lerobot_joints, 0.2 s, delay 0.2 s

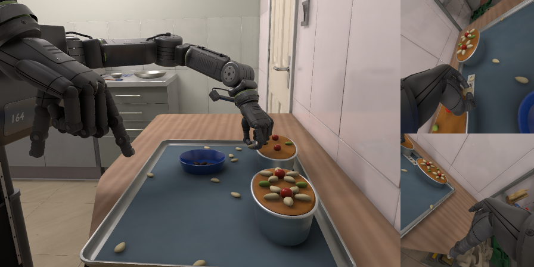R joints 117 88 -96 132 83 -76 39, 418 -309 1166, 0 0 -100, 99 13 0, 61, tips 12 -11 103, 13 89 104, 5 36 62, -8 33 55, -18 33 50. L joints 94 48 -106 88 105 -41 -20, 586 179 1006, 0 0 -100, -61 79 0, 4, tips 15 -26 90, 15 -49 92, 5 -36 58, -8 -34 51, -18 -34 46. Torso joints 783. Base. Camera 607 -600 1273, -19 94 -28, 98 19 -2
{"right_j1.pos": 117.4, "right_j2.pos": 87.9, "right_j3.pos": -95.7, "right_j4.pos": 132.0, "right_j5.pos": 82.6, "right_j6.pos": -75.8, "right_j7.pos": 38.8, "right_grip.pos": 75, "right_thumb_x.pos": 12.5, "right_thumb_y.pos": -10.6, "right_thumb_z.pos": 103.1, "right_index_x.pos": 13.1, "right_index_y.pos": 89.1, "right_index_z.pos": 103.8, "right_middle_x.pos": 5.2, "right_middle_y.pos": 36.3, "right_middle_z.pos": 62.0, "right_ring_x.pos": -8.2, "right_ring_y.pos": 33.2, "right_ring_z.pos": 55.1, "right_little_x.pos": -18.1, "right_little_y.pos": 33.1, "right_little_z.pos": 49.6, "left_j1.pos": 93.7, "left_j2.pos": 48.3, "left_j3.pos": -106.1, "left_j4.pos": 88.0, "left_j5.pos": 105.1, "left_j6.pos": -41.1, "left_j7.pos": -19.8, "left_grip.pos": 5, "left_thumb_x.pos": 14.7, "left_thumb_y.pos": -26.3, "left_thumb_z.pos": 90.2, "left_index_x.pos": 15.4, "left_index_y.pos": -49.1, "left_index_z.pos": 91.6, "left_middle_x.pos": 5.3, "left_middle_y.pos": -36.3, "left_middle_z.pos": 57.7, "left_ring_x.pos": -7.9, "left_ring_y.pos": -34.4, "left_ring_z.pos": 51.0, "left_little_x.pos": -18.1, "left_little_y.pos": -33.9, "left_little_z.pos": 46.1, "t1.pos": 782.6, "forward.pos": 0.0, "left.pos": 0.0, "turn_left.pos": 0.0}

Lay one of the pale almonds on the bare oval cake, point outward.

{"right_j1.pos": 117.3, "right_j2.pos": 87.9, "right_j3.pos": -95.8, "right_j4.pos": 132.1, "right_j5.pos": 82.4, "right_j6.pos": -75.7, "right_j7.pos": 38.8, "right_grip.pos": 75, "right_thumb_x.pos": 12.5, "right_thumb_y.pos": -10.1, "right_thumb_z.pos": 103.5, "right_index_x.pos": 13.3, "right_index_y.pos": 88.5, "right_index_z.pos": 103.9, "right_middle_x.pos": 5.2, "right_middle_y.pos": 36.3, "right_middle_z.pos": 62.2, "right_ring_x.pos": -8.2, "right_ring_y.pos": 33.3, "right_ring_z.pos": 55.2, "right_little_x.pos": -18.3, "right_little_y.pos": 33.1, "right_little_z.pos": 49.2, "left_j1.pos": 98.3, "left_j2.pos": 52.6, "left_j3.pos": -112.0, "left_j4.pos": 82.8, "left_j5.pos": 93.5, "left_j6.pos": -38.8, "left_j7.pos": 5.7, "left_grip.pos": 0, "left_thumb_x.pos": 14.8, "left_thumb_y.pos": -29.1, "left_thumb_z.pos": 89.2, "left_index_x.pos": 15.8, "left_index_y.pos": -46.5, "left_index_z.pos": 90.5, "left_middle_x.pos": 5.3, "left_middle_y.pos": -36.4, "left_middle_z.pos": 57.6, "left_ring_x.pos": -8.0, "left_ring_y.pos": -34.4, "left_ring_z.pos": 50.8, "left_little_x.pos": -18.0, "left_little_y.pos": -33.9, "left_little_z.pos": 46.0, "t1.pos": 783.5, "forward.pos": -0.2, "left.pos": 0.0, "turn_left.pos": 0.0}
